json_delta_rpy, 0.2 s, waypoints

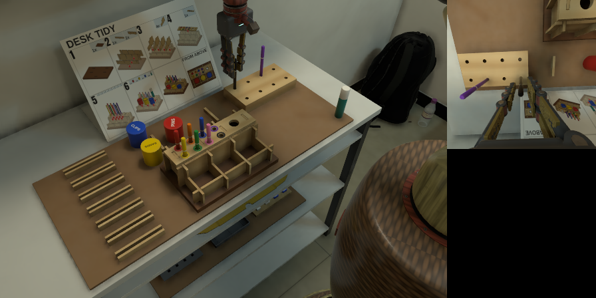R 658 -331 905, 0 1 -100, 37 93 1, 28. Base. Camera 182 521 1604, 35 -58 -74, -86 -51 -1

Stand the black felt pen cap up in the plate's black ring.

{"arm": {"position": {"x": -0.9, "y": -0.3, "z": -2.2}, "rotation": {"roll": -0.1, "pitch": -0.1, "yaw": 0.0}}, "base": {"forward": 0.0, "left": 0.1, "turn_left": 0.0}}
